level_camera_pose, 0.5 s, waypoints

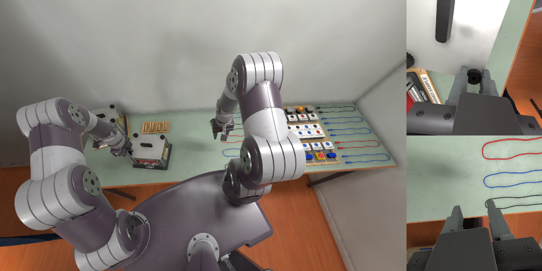R 86 684 390, 0 100 -1, 99 1 15, 44. L -382 742 317, -1 100 0, -1 0 -100, 24. Base. Camera 889, 0 87 49, 100 0 0
R522671347500600499599501515044 L404686329499600500499500400024 B500500500

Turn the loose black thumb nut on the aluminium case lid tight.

R522671347499600499599501515044 L404686329500600501446500416039
